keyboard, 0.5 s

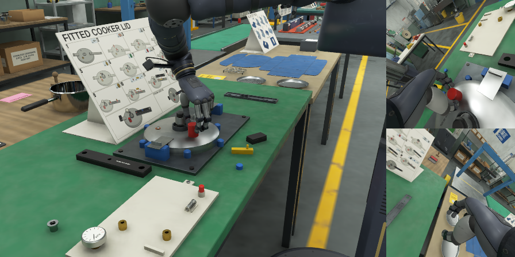R 375 145 1499, 0 100 0, -82 0 58, 40, tips 15 19 124, 24 75 125, 6 74 125, -10 40 66, -21 39 60. L -1 380 908, 0 100 0, -60 0 80, 34, tips 15 -22 124, 23 -71 125, 6 -71 125, -10 -41 65, -21 -39 59. Camera 457, 0 39 92, 100 1 0

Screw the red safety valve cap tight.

L> a2 r1 s1 q28 x6 thumb 0 -5 0 index 0 4 0 middle 0 5 0
